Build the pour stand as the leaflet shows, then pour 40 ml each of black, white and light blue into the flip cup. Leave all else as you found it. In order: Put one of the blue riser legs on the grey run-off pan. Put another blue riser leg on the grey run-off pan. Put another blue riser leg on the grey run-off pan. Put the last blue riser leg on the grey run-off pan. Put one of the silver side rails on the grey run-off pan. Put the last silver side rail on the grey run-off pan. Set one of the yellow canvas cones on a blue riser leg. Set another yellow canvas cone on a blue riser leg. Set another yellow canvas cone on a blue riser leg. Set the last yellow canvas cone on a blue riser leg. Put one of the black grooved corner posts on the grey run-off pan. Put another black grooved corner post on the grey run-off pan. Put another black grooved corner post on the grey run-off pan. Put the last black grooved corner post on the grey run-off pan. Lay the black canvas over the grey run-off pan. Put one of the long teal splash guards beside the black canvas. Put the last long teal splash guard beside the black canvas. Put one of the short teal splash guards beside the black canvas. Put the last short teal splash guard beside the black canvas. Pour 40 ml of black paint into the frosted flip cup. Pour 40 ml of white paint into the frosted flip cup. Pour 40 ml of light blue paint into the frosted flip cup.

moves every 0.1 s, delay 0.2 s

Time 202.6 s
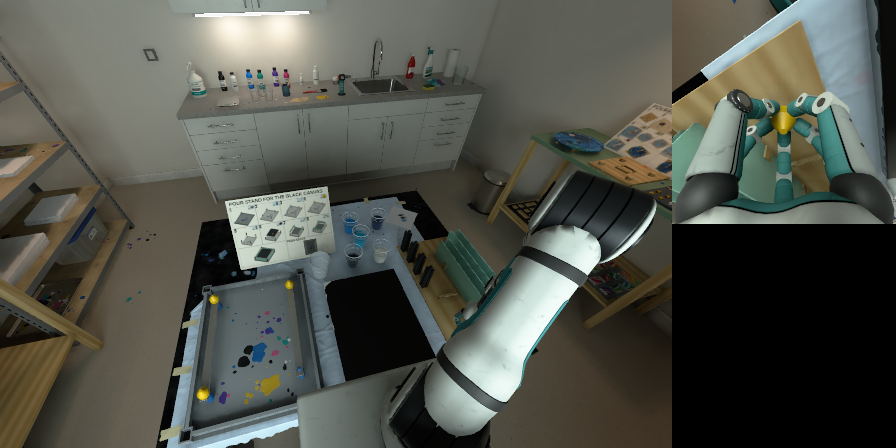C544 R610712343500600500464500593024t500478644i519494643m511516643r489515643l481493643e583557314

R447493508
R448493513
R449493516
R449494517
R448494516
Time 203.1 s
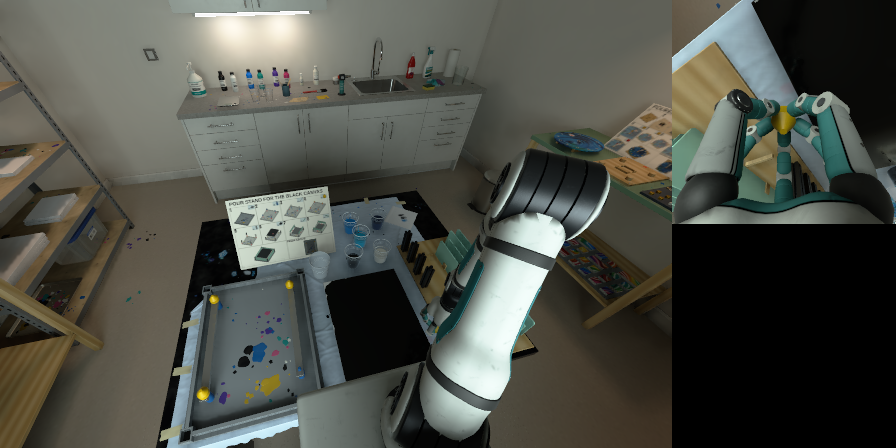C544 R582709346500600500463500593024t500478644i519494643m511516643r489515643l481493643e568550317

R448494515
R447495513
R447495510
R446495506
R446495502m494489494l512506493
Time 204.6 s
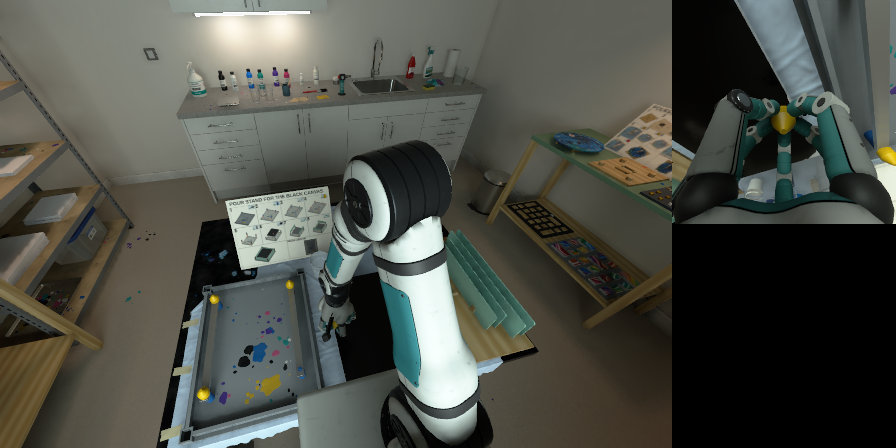C544 R499701344501600500463500593024t500479644i519494643m512515643r489515643l481494643e519544311

R464494461
R469495460
R474496463
R484502475
R492507487
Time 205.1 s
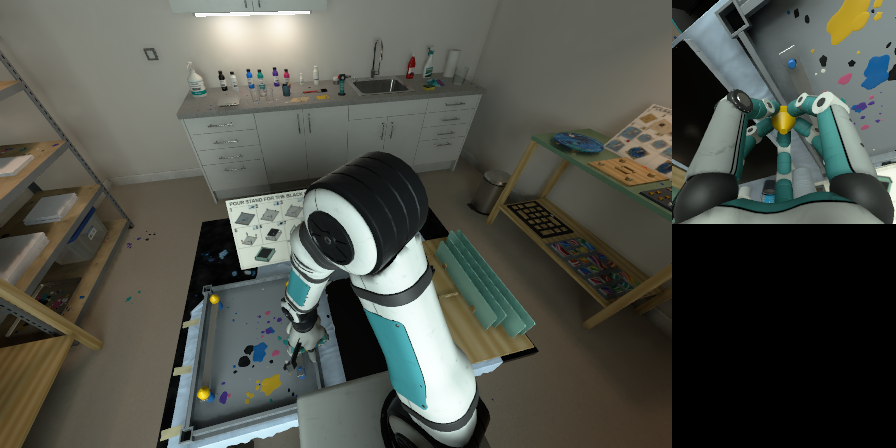C544 R479699325500600501463500593024t500479644i519494643m512515643r489515643l481494643e509542300

R498507496
R500504500
hold
hold
hold
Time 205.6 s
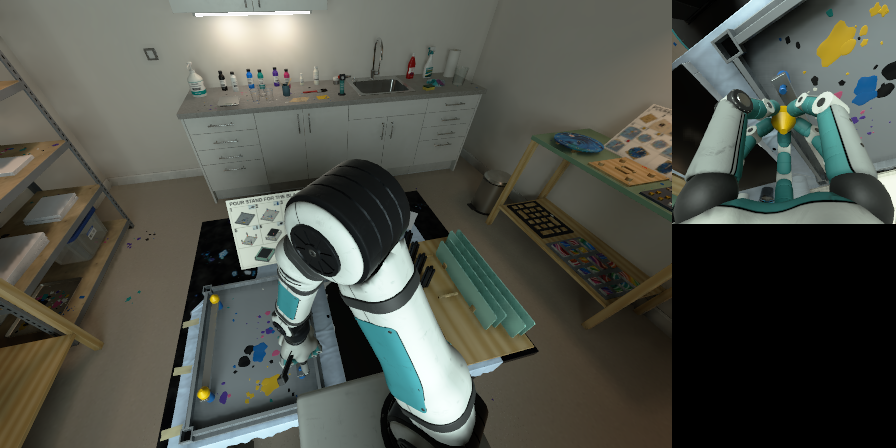C544 R476702320500600500463500593024t500479644i519494643m512515643r489515643l481494643e505543298

hold
R501500499
R502500499
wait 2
Ri487505493m493489493r505490494
R501499500
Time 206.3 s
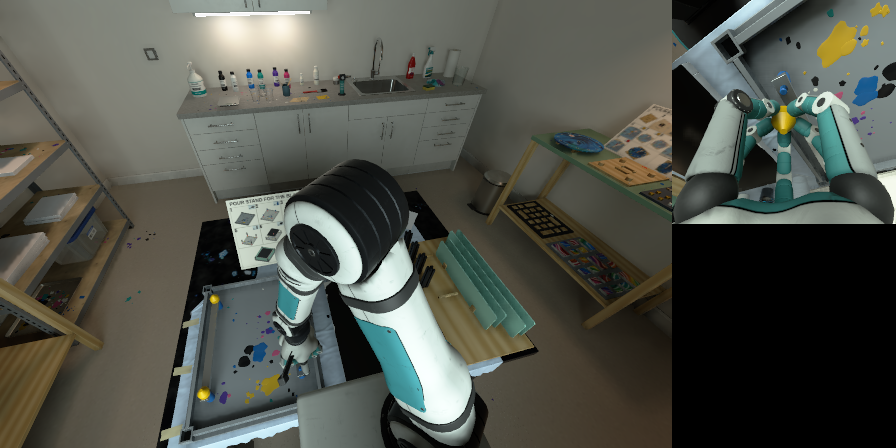C544 R476702320500600500463500593024t500479644i519494643m512515643r489515643l481494643e505544298

hold
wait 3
R501500498
R501501497
R500502495
R500503495
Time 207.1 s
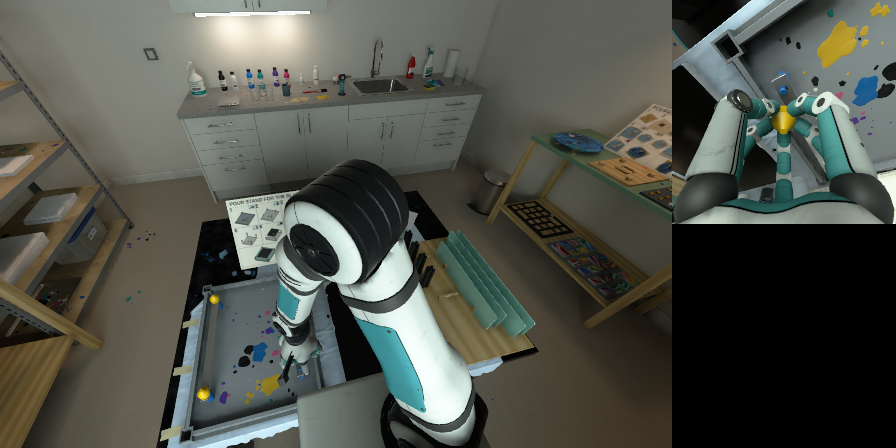C544 R476702320500600500463500593024t500478644i519494643m512515643r489515643l481493643e505544298

R500503495501500499500
R500502495
R499502495
R500502495
R500503495
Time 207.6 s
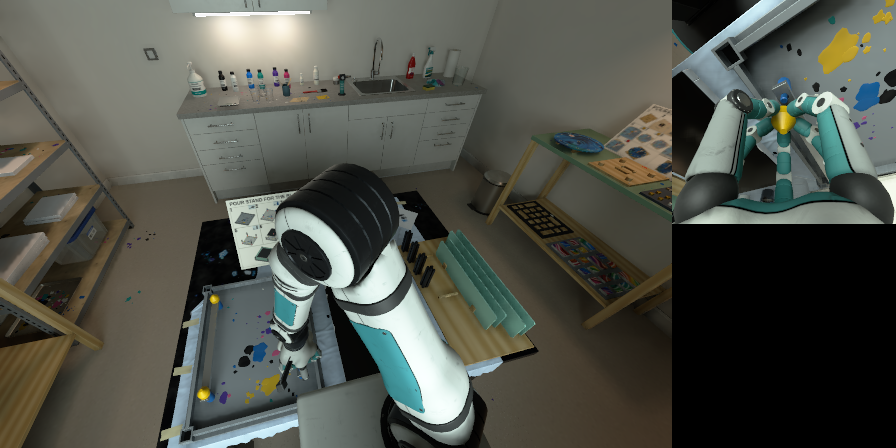C544 R476704317501600501463500593024t500478644i519494643m512515643r489515643l481493643e502544298

R500503495
R500502495
R500502495501500500500
R500503496
R500504497
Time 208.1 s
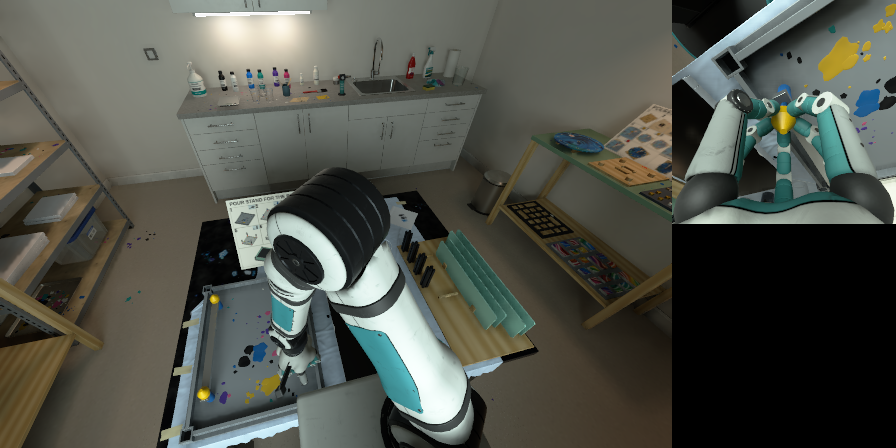C544 R475705315501600501463499593024t500478644i519494643m512515643r489515643l481493643e500545297

R501505499
R501505500
R501505500
R501505500
R501505500
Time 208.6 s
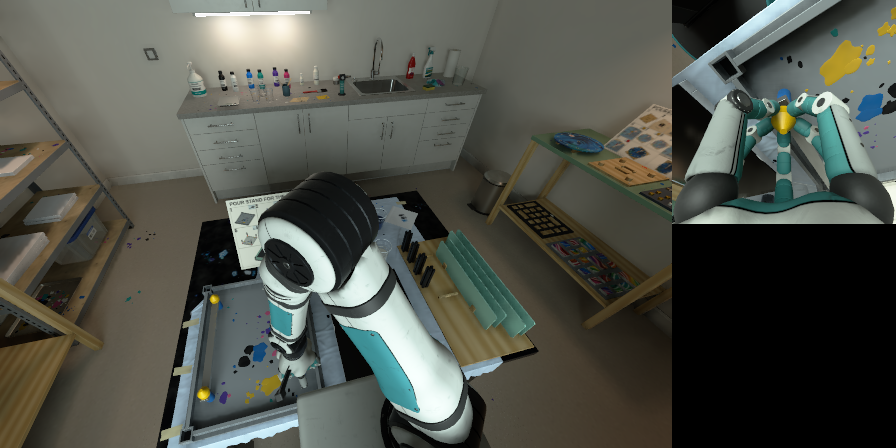C544 R475708314501600502463499593024t500478644i519494643m512515643r489515643l481493643e498547298

R501505500
R501504499
R502502499
hold
R501499500
hold
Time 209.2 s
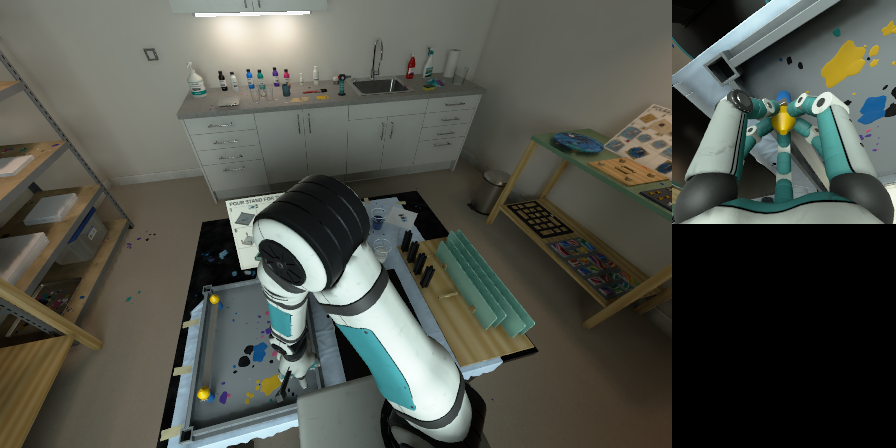C544 R475710314501600502463499593024t500479644i518494643m511515643r489515643l481493643e496549299

hold
R501500499
hold
hold
R501499500
hold
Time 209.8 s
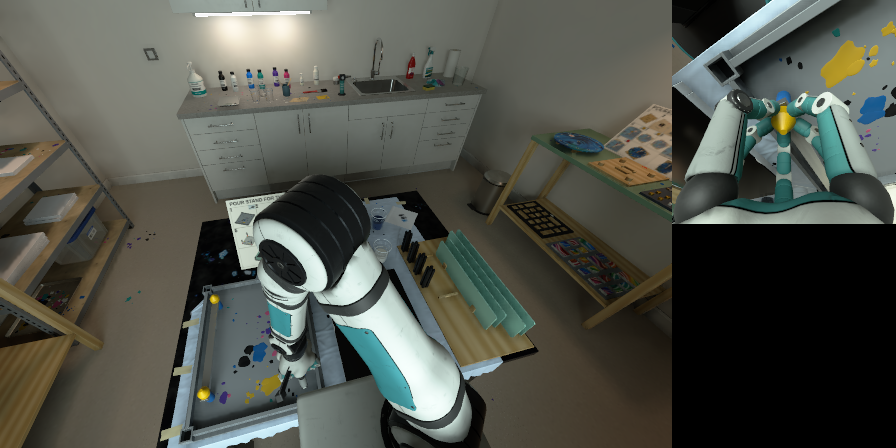C544 R475710314501600502463499593024t500479644i519494643m511515643r489515643l481493643e496549299

hold
hold
Rt500504498i491503495m495493496r504494497l508503496
Rt500501499i498501499m499498499r501498499l502501499
Rt500499500i501500500m501500500r500501500l499500500
hold
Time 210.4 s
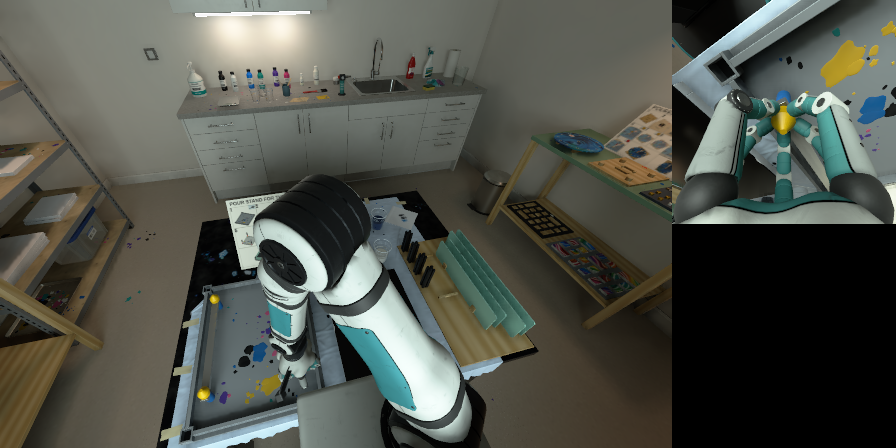C544 R475710314501600502463499593024t500478644i519494643m511516643r489515643l481493643e496549299

Rt500499500i501500500m500501500r500500499
Rt500499500m500501500r499500500l499500500
Rt500498500i502499500m501502500r498502500l498499500
Rt500498500l498499500
Rt500499500i502499500m502502500l498499500
Rt500497502i504499502m503504502r497504502l496499502
R501495499i504499502l496499502
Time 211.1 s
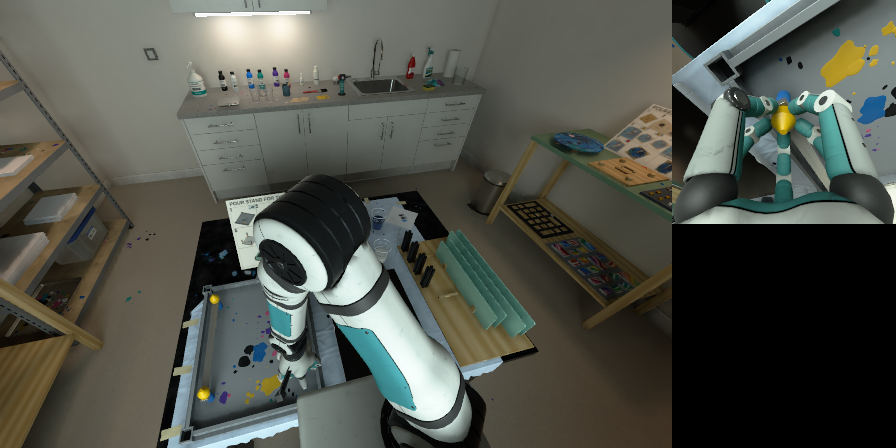C544 R475710314501600502463499593031t500475644i522492644m513518643r487518643l478492644e496549299

R502482499t500497501i504499502m503504502r497504502l496499502
R504472503500502500500t500498501i503499502r498503502
R509474515500509500500m501502501l498500501
R513482526500515500500i502500501m501501501l498500501
R515490532500518500500i501500500
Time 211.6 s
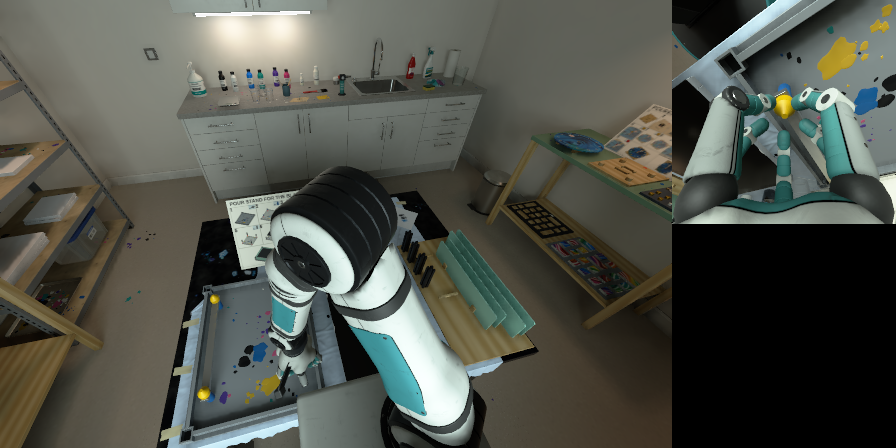C544 R476702315501600502466499594042t500471646i527491646m517523646r483523646l473491646e502544296

R516494532500520500500
R518496531500520500500
R520496530500519500500
R522496528500519500500
R523495525501520499500
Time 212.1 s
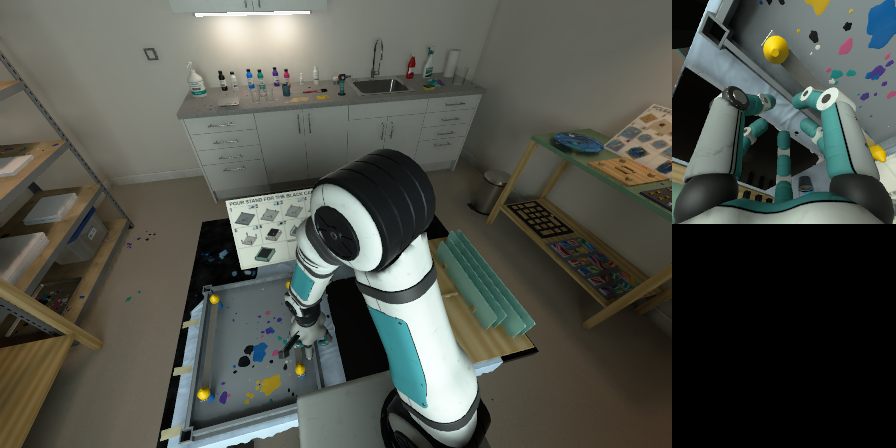C544 R484698332501600501499499600043t500471647i528491647m518524646r483524647l472491647e511542301

R525495522501520499500
R526495521500519500500
R527496521500519500500
R527496521501520500500
R527496521501519500500
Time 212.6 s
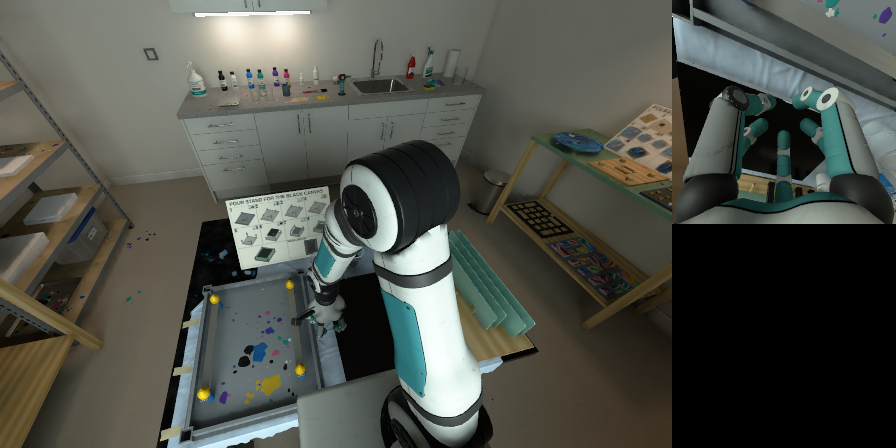C544 R496696345501600500535500594043t500471647i528491647m518524646r483524647l472491647e518542306

R526495522500519500500
R525495523500519499500
R524495524500520499500
R523496524500520500500
R523496525501519500500
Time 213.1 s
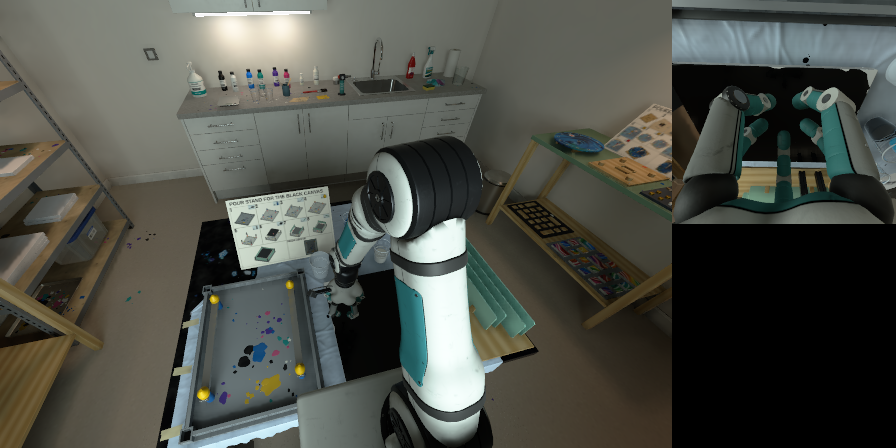C544 R509694357501600500566500575043t500471647i528491647m518524646r483524647l472491647e525542310

R523495526501519499500
R523495526501519500500
R523496525500520500500
R523496525500520500500
R522495526500519500500
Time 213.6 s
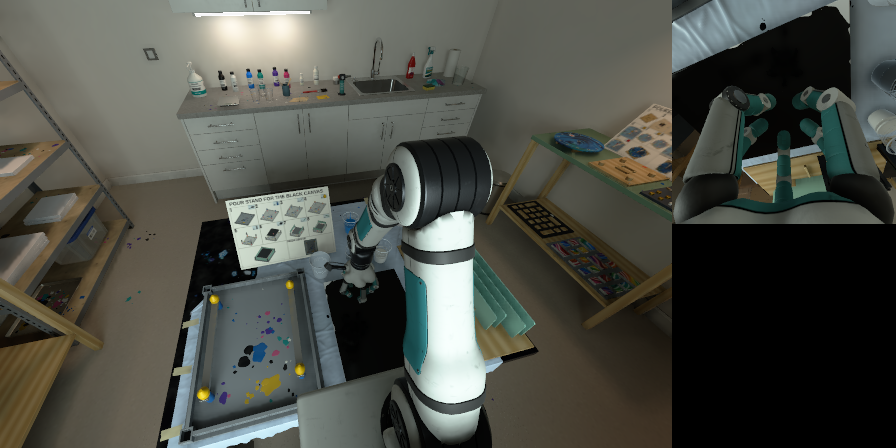C544 R521692371500600500588500547043t500471647i528491647m518524646r483524647l472491647e531544315

R522495526501519500500
R522495526501519499500
R522496525500519499500
R522496525500520500500
R523496525500520500500
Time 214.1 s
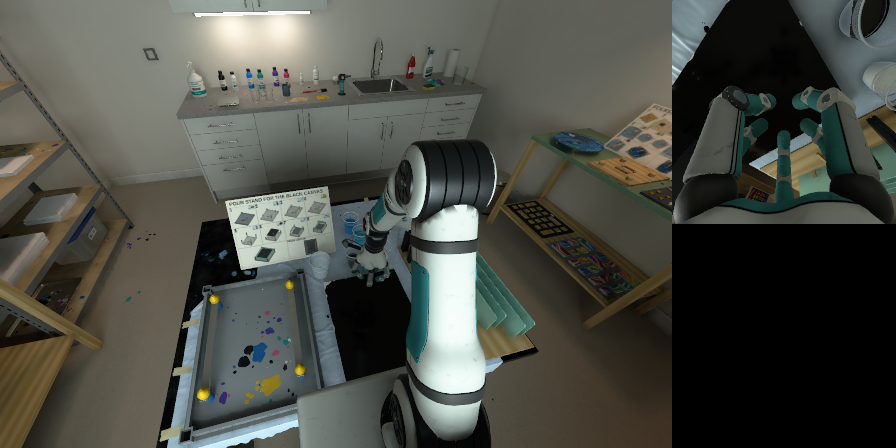C544 R532690385501600499599499513043t500471647i528491647m518524646r483524647l472491647e536547321

R523495526501519500500
R522495526501519500500
R522495526501519500500
R522496525500519500500
R522495525500520500500
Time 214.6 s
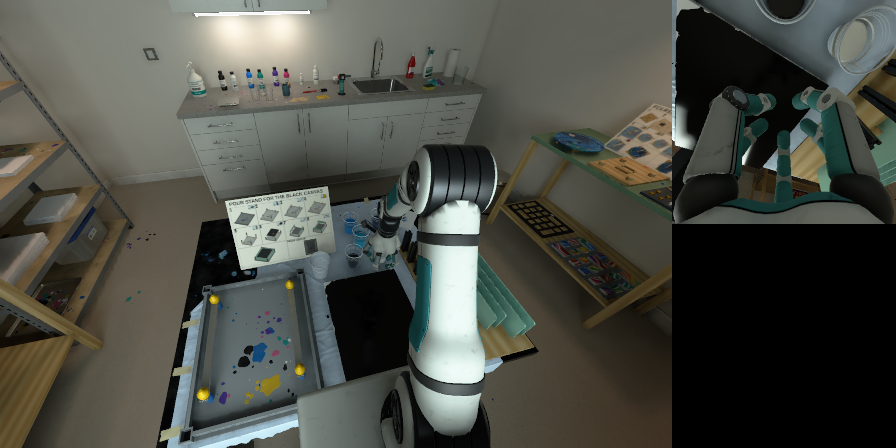C544 R544688399500600499597500477043t500471647i528491647m518524646r483524647l472491647e541552327

R522495525500520499500
R522496525501519499500
R522496526501519500500
R522495526501519500500
R522495525500519500500
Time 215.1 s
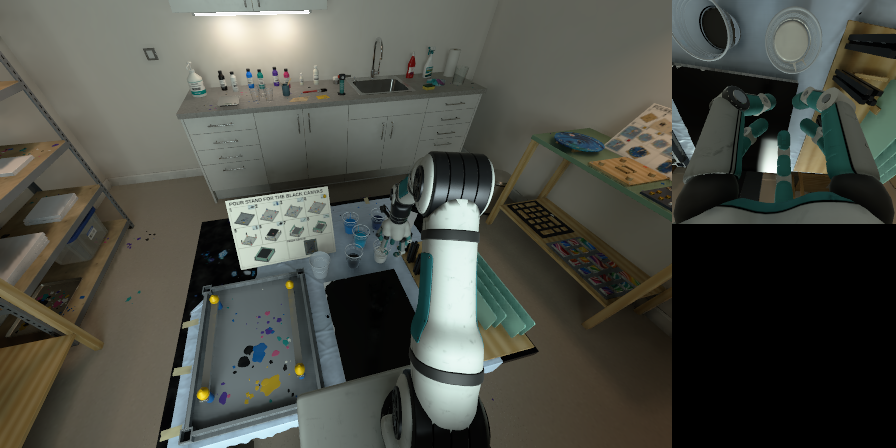C544 R555686413500600499583499444043t500471647i528491647m518524646r483524647l472491647e546558333

R522495525500520500500
R522495526501520500500
R522495526501519499500
R522496525501519499500
R521496525501519500500
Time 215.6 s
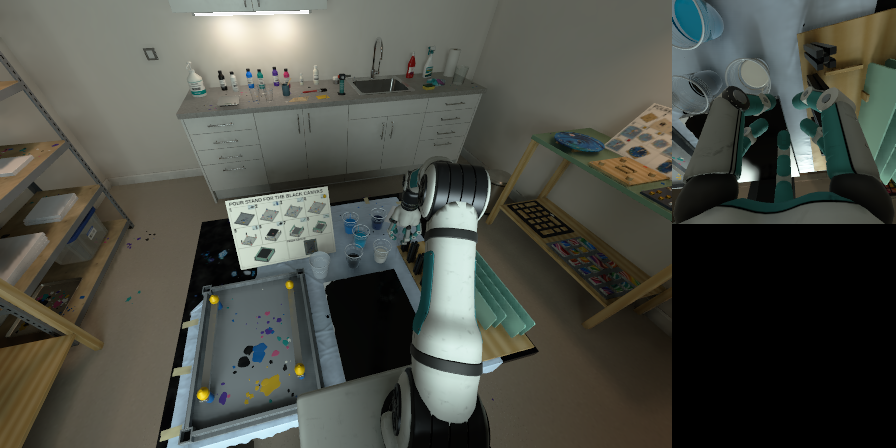C544 R566684427500600500557500418043t500471647i528491647m518524646r483524647l472491647e552567340

R521497524500519500500
R519504522500517500500
R515511517501513500500
R508514509501507499500
R502512502
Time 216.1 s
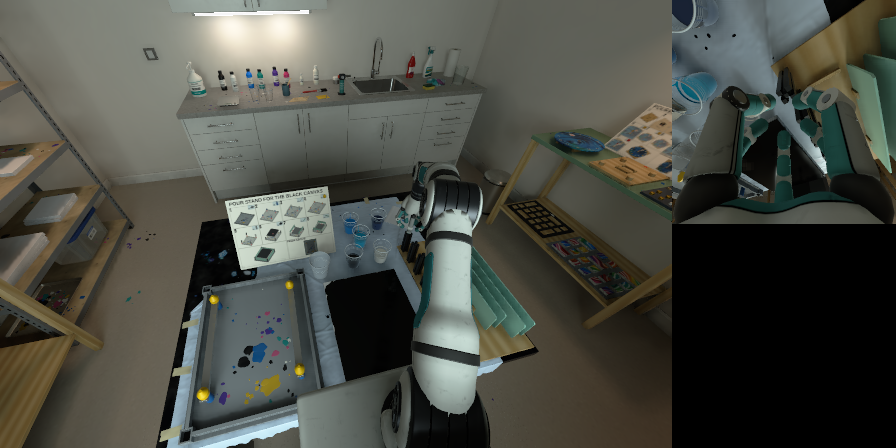C544 R577684440500600499527499404043t500471647i528491647m518524646r483524647l472491647e557581347

R499508499
R500503499
hold
R500500499
hold
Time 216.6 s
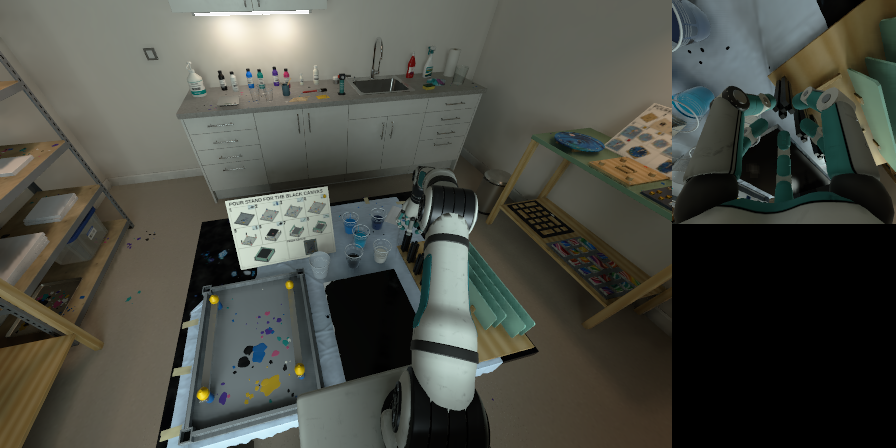C544 R579689442500600500524500403043t500471647i528491647m518524646r483524647l472491647e558586350

hold
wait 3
R499498498
hold
hold
R499499499
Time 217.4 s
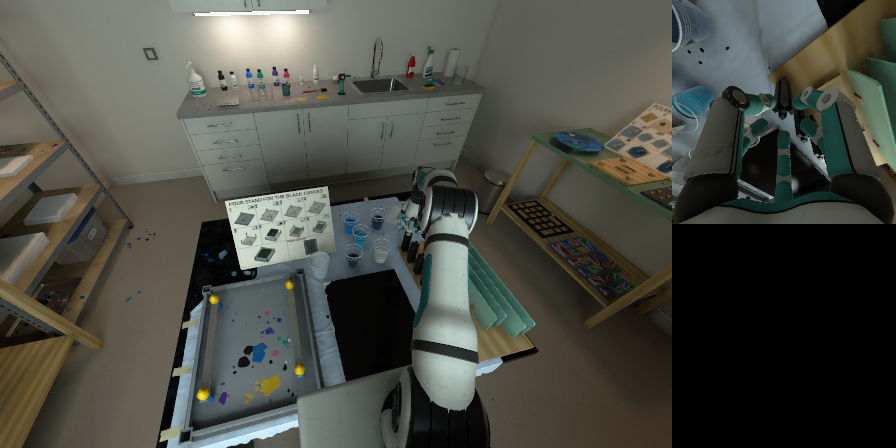C544 R578689441501600500524500403043t500471647i528491647m518524646r483524647l472491647e558586350

hold
hold
R500507498
R500519498500500501500
R500530498
R500535499
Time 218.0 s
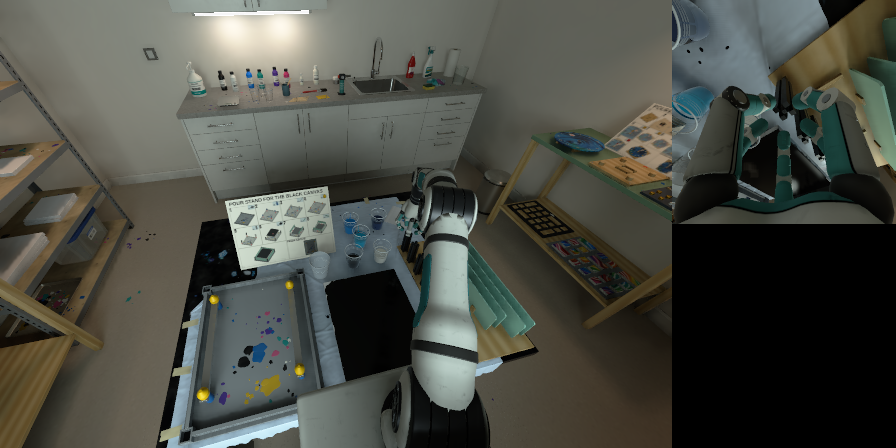C544 R578692441500600500524500403043t500471647i528491647m518524646r483524647l472491647e558586350

R500536499
R500535499
R500528499
R499519499
R499509499
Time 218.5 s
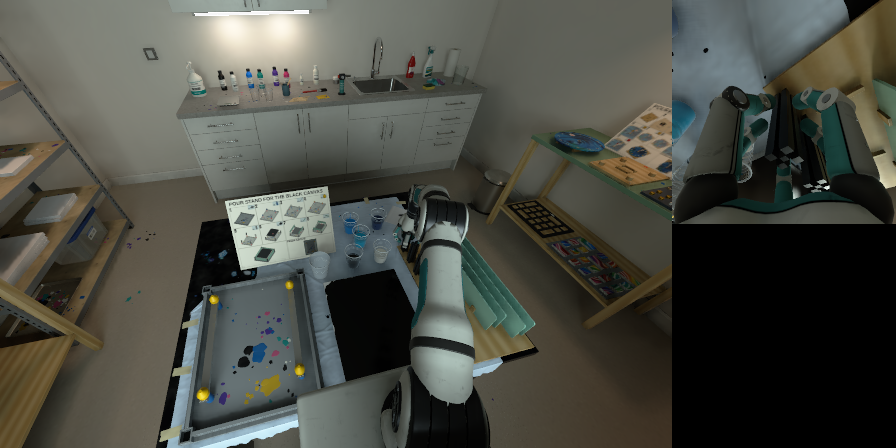C544 R578710441500600499524500403043t500471647i528491647m518524646r483524647l472491647e559598353

hold
R500499499
Ri499500500l501500500
Rt500504500i496501500m498497500r502497500l504501500
R500499499t500508500i493502500m496494500r505494500l507502500
Rt500510500i490503500m494492500r506492500l510503500
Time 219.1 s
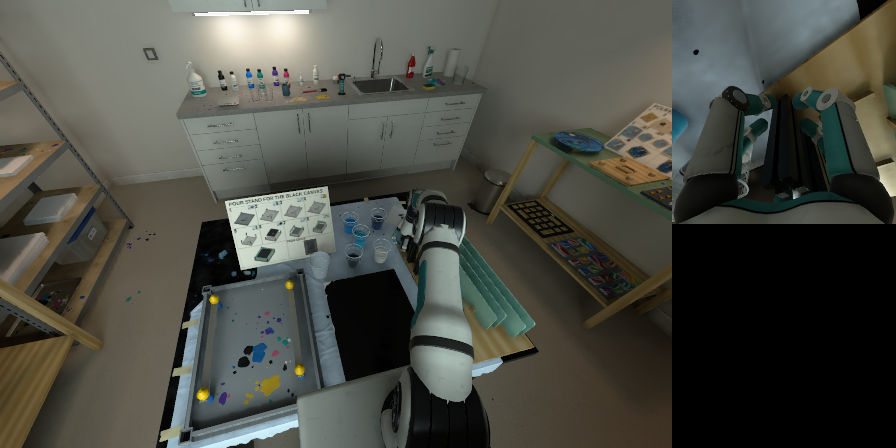C544 R578714441500600500524500403043t500471647i528491647m518524646r483524647l472491647e559601354

Rt500510500i490504500m493491500r507491500l510504500
Rt500505498i493503497m495494497r504494497l507503497
Rt500512493i483506489m490486490r511485489l516505490
Rt500519487i473509480m485478481r517477480l525508482
Rt500517490i477507485m487481486r514480484l521506486
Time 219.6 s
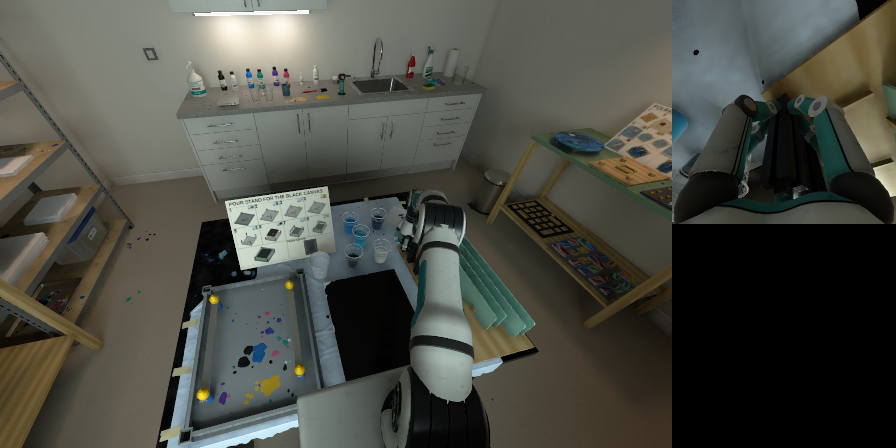C544 R578714441500600500524500403024t500481647i519494647m511516647r488516647l483495646e559601354

Rm489482487
Rr512480486
hold
Rt500517490m490482488r511480486
R500498499
R500487499
R500472499
R499457498
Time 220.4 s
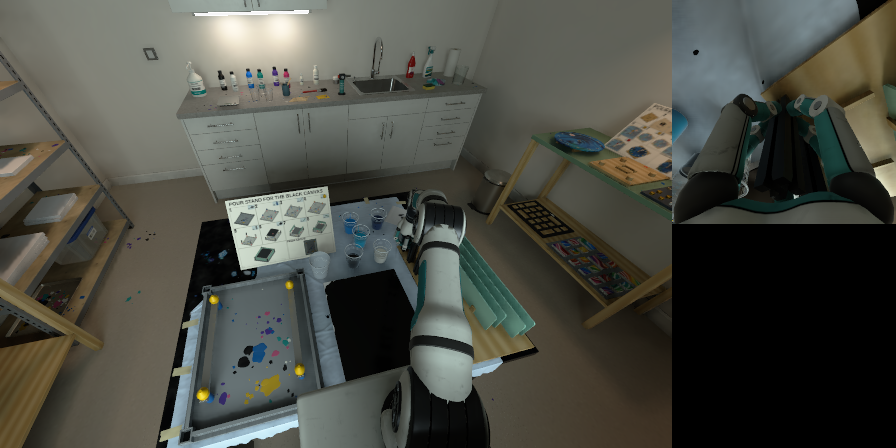C544 R578714441500600500524500403021t500482646i518494645m510515645r490515645l484495645e559601354

R496448495
R486452486500497500500
R474465474500493500500t500519488i475507483m489479486r512477484l523505485
R464482465499491500500t500518489i477507484m491481487r511479485l521505486
R460494461499490500500
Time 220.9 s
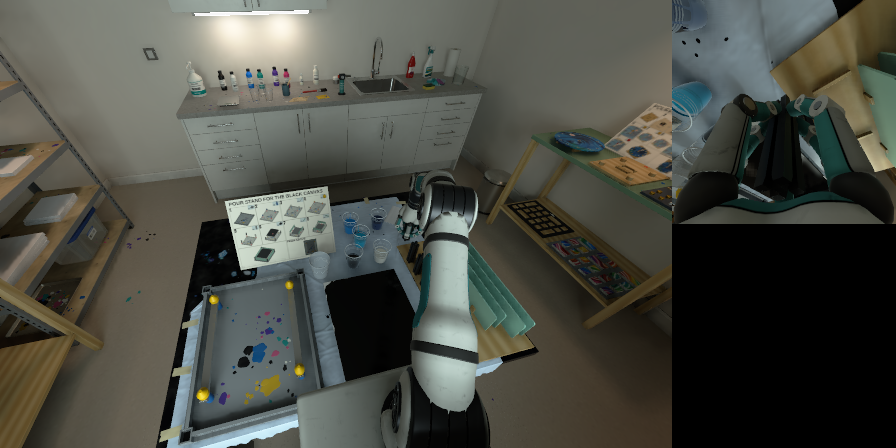C544 R574692437500600500527501404020t500482646i518494645m510515645r490515645l484495645e557585349

R458501460499489500500i477507485r510479486
R459502460500489500500
R459502460500489500500t500520487i474508482m489478485r512476483l524506484
R459501459499490501500t500518489i477507485m492481488r510479486l520504487
R459501459499490501500l521504487
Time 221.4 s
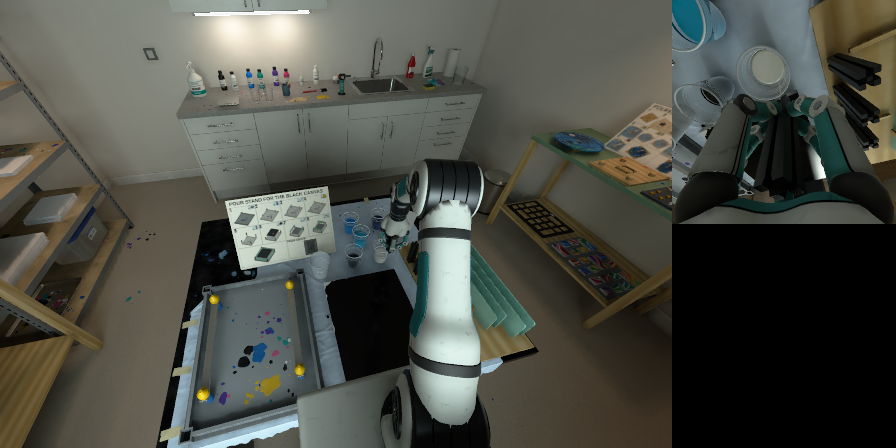C544 R553690417500600500545500411020t500481646i518494645m510515645r490515645l484495645e547565339

R460502460500489500500
R459502460500489500500r509479486l520504487
R459502460499490501500
R460502460499490501500
R460502460500489500500t500520487i475507483m491479486r511477484l523506485
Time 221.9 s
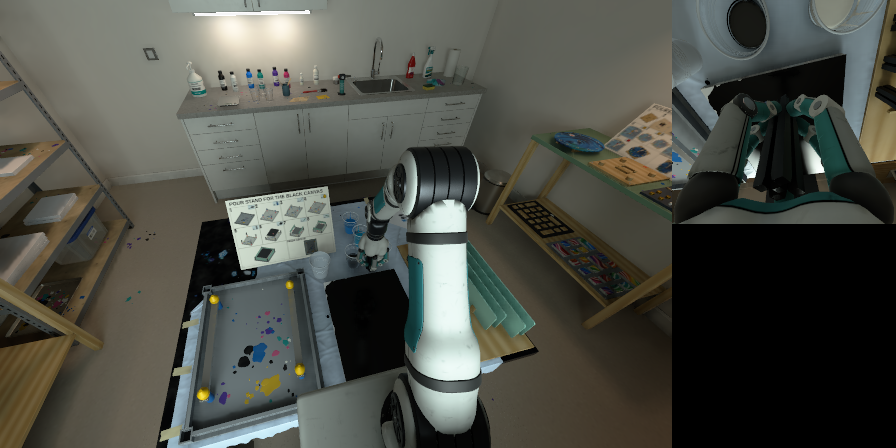C544 R531692396500600500561500421020t500481646i518494645m510515645r490515645l484495645e537554329

R459501459500489500500t500523485i472508480m489477483r513475481l526507482
R459501459500489501500t500521487i474508483m491479486r511477484l523506485
R460502460499490501500t500523485i472508480m490477484r512475482l526506482
R461502460499490501500t500525483i469509477m488474481r514473479l529507479
R460502460500489501500t500525482i469509476r514472478
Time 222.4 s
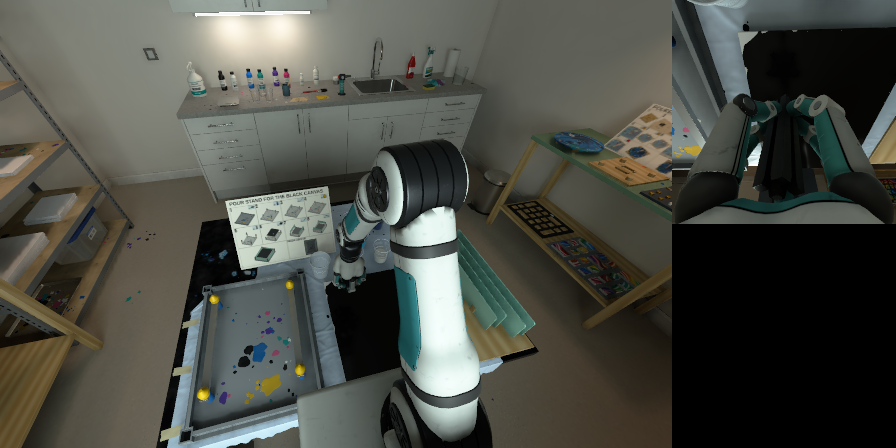C544 R509693375500600500576500435020t500481646i517494645m510515645r490515645l484495645e527547319

R460502460500489500500t500525483
R460502460499490500500
R460502460499490501500
R460502460500489501500
R460501460500489501500
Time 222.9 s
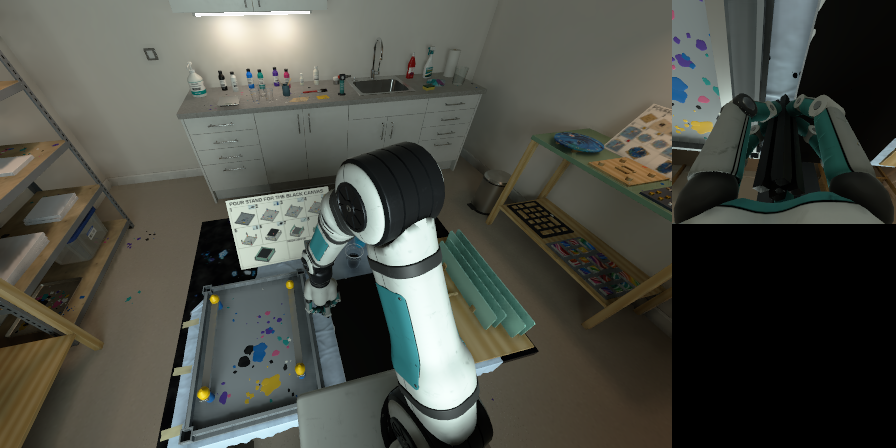C544 R488695354501600500587499450020t500481645i517494645m510514644r490515645l484495645e517544310

R460501461499489501500
R460502461499490501500
R459502461500490501500
R459501460500489501500
R459501460499489501500m490474482r513472479
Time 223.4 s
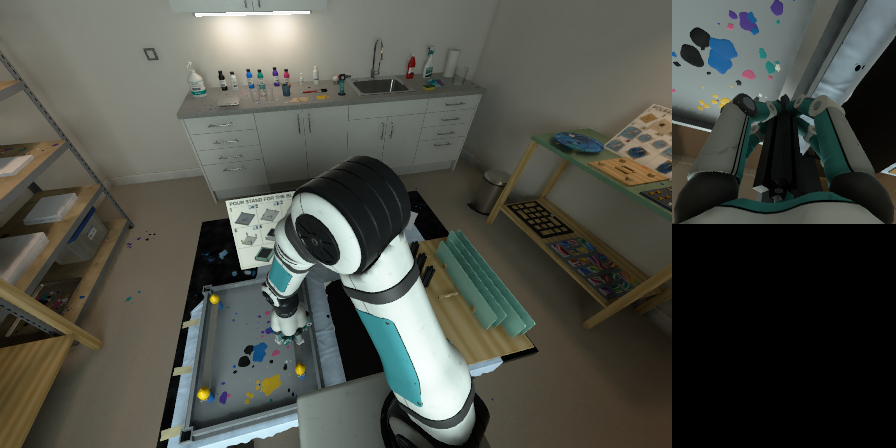C544 R466696333501600500595499468020t500481645i517494645m510514644r490515645l484495645e506544301

R460502460499490501500
R459502461499490501500
R459502460499489500500
R459502460500489500500
R459502461500490501500
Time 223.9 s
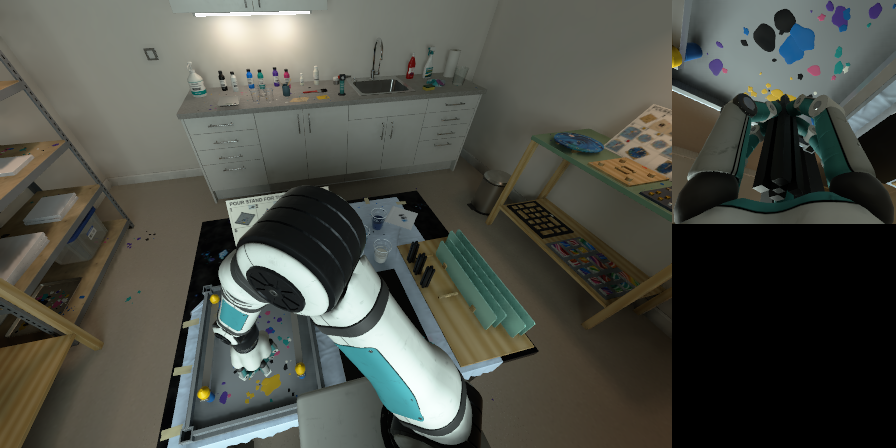C544 R445697312501600500599499488020t500481645i517494645m510514644r490514645l484495645e495547292

R460501461499490501500
R460501461499489501500
R460502460499489501500
R459502460500489501500t500526482m491475482r512472479l529507478
R462505463500490500500
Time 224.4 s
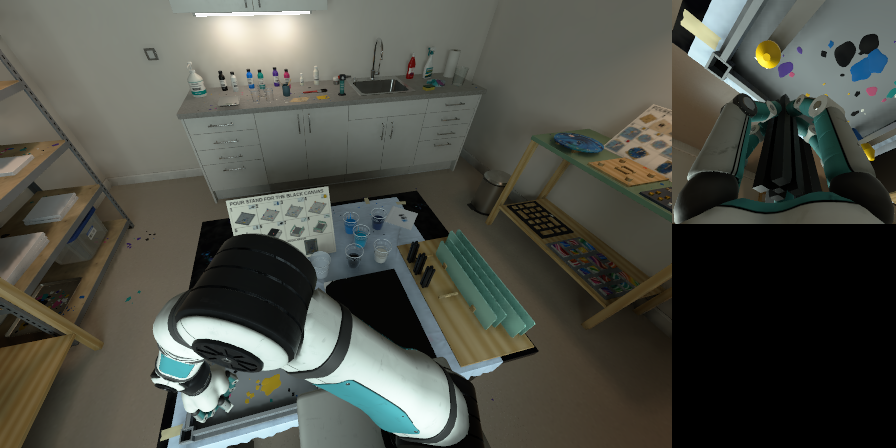C544 R423699291500600501600500508020t500481645i517494645m510514644r490514645l484495645e483553281

R466509467499491500500t500525482m491475483r511473480l529507479
R477513477499494501500t500523484i472508479m494477486r509475483l526506482
R489514489t500522485i473508481m495479487r508476484l524505484
R498511497t500523485i472508480m494478487r509475484l526506483
R501506500t500519488i477507485m498482491r505480488l520504487
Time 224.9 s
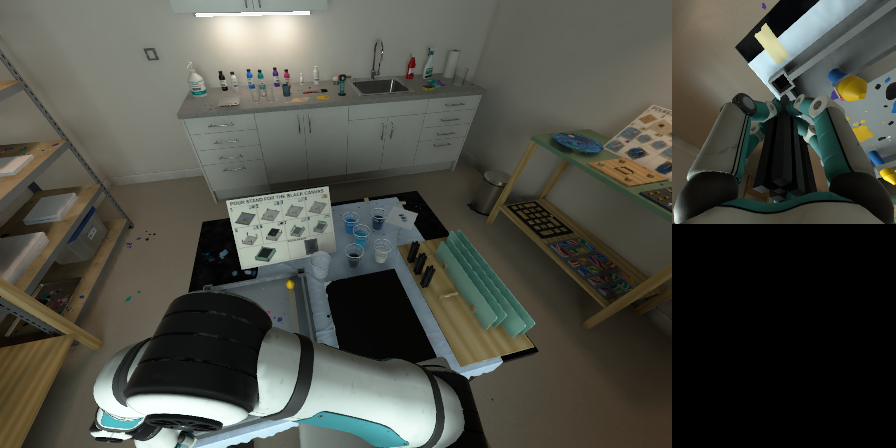C544 R406704274501600500597499523020t500481645i517494645m510514645r490514645l484495645e473563273

hold
Rt500522486
R501500500
hold
R501499500
hold
